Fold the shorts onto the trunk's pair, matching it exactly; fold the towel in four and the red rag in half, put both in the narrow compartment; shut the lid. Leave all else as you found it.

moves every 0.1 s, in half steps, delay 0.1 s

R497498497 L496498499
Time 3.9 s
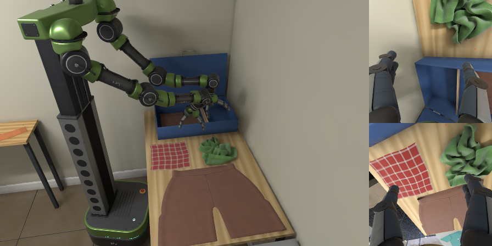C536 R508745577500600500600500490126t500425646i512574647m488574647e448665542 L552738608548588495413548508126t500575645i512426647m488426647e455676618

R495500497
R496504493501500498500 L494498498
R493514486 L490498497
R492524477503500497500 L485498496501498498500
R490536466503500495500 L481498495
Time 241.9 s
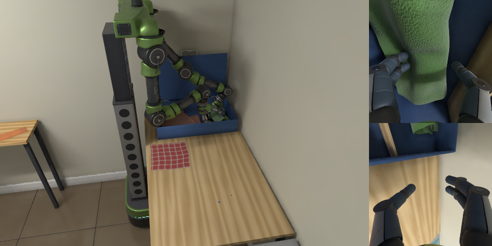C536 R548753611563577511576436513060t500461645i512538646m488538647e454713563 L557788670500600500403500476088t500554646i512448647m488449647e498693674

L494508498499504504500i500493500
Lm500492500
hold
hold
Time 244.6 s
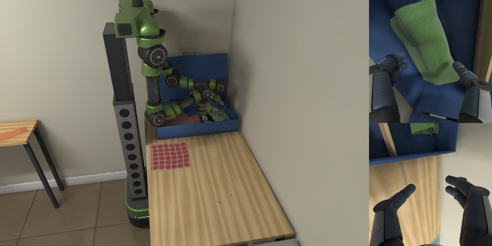C536 R548753611563577511576436513060t500461645i512538646m488538647e454713563 L559774670527596506406525522091t500553646i512445647m488446647e475706671

L510488503513546497500m500499500
L510492503513546499500m500501500
L508494502510544501500m500501500
L508494502510542503500
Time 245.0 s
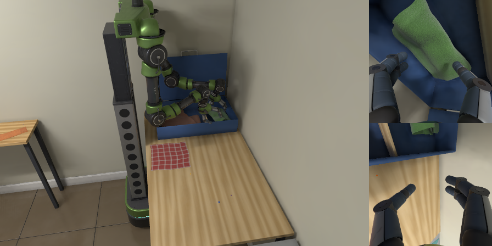C536 R548753611563577511576436513060t500461645i512538646m488538647e454713563 L561772671530595506415524547090t500554646i512447647m488447647e474707670

L508494502507542504500
L507496504506544508500
L509496504507544512500
L509498504506546516500
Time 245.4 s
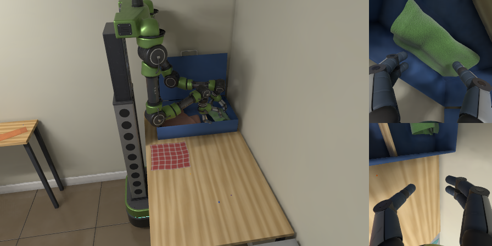C536 R548753611563577511576436513060t500461645i512538646m488538647e454713563 L562771671529596503428520566090t500554646i512447647m488447647e473707669

L510498503508546519500
L508498502506546518500
L508496502508544519500
L508496502506542518500
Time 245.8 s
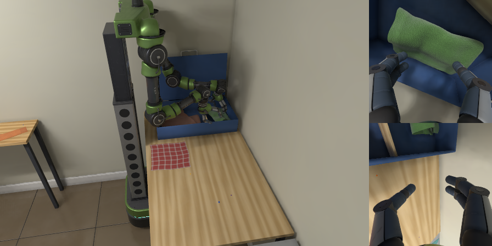C536 R548753611563577511576436513060t500461645i512538646m488538647e454713563 L564771671520598500445511583090t500554646i512447647m488447647e477705669

L506498502506538518500
L508498502504532516500
L504498501505528514500
L504498501504520509500
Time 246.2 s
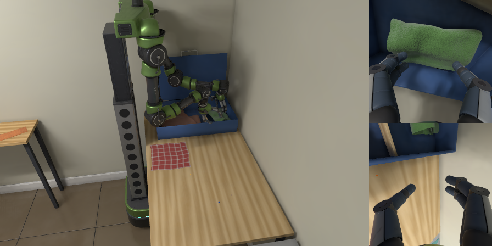C536 R548753611563577511576436513060t500461645i512538646m488538647e454713563 L565771672510599500464504593090t500554646i512447647m488447647e481704668

L502498501502514507500
hold
hold
hold
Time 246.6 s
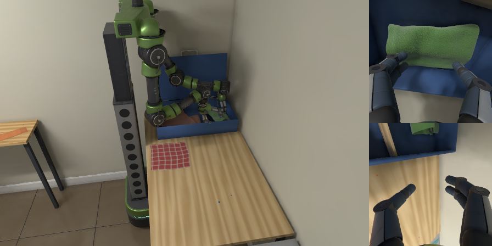C536 R548753611563577511576436513060t500461645i512538646m488538647e454713563 L566771672505600501473501596090t500554646i512447647m488447647e483703667

hold
hold
hold
L496498501
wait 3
L497506497499502502500
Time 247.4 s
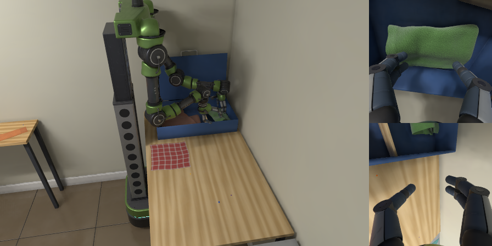C536 R548753611563577511576436513060t500461645i512538646m488538647e454713563 L565771672505600501473501596090t500554646i512447647m488447647e482703667

L497512497
L496522493498502506500
L494530492500502506500
L494536492500502508500
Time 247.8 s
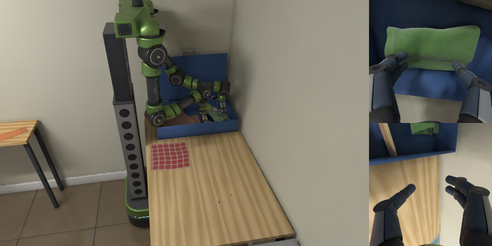C536 R548753611563577511576436513060t500461645i512538646m488538647e454713563 L565773671503600500474501596090t500554646i512447647m488447647e483702667

L494536492
L493534496499502504500
L492530498
L492526498500504500500
